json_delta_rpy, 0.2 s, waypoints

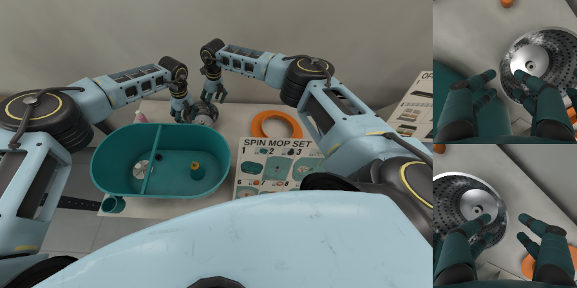R 595 -152 110, -1 1 -100, 34 -94 -1, 43, tips 18 -30 131, 19 30 131, -19 29 131, -19 -29 131. L 542 -10 110, 0 0 -100, 34 -94 0, 28, tips 19 22 131, 19 -22 131, -19 -22 131, -19 22 131. Base. Camera 117 -20 612, 45 -14 -88, -29 -96 0

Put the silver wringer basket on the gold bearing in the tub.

{"right": {"position": {"x": 0.6, "y": 0.1, "z": -2.8}, "rotation": {"roll": -0.1, "pitch": -0.3, "yaw": -0.1}, "index": {"index_x": 0.0, "index_y": 0.5, "index_z": 0.0}, "middle": {"middle_x": 0.0, "middle_y": -0.3, "middle_z": 0.1}, "ring": {"ring_x": 0.0, "ring_y": -0.3, "ring_z": 0.1}}, "left": {"position": {"x": 0.5, "y": 0.3, "z": -0.1}, "rotation": {"roll": -0.1, "pitch": -0.1, "yaw": 0.1}, "thumb": {"thumb_x": 0.0, "thumb_y": 0.1, "thumb_z": 0.0}, "index": {"index_x": 0.0, "index_y": -0.3, "index_z": -0.1}, "middle": {"middle_x": 0.0, "middle_y": -0.6, "middle_z": -0.3}, "ring": {"ring_x": 0.0, "ring_y": 0.0, "ring_z": -0.1}}, "base": {"forward": 0.0, "left": -0.2, "turn_left": 0.0}}
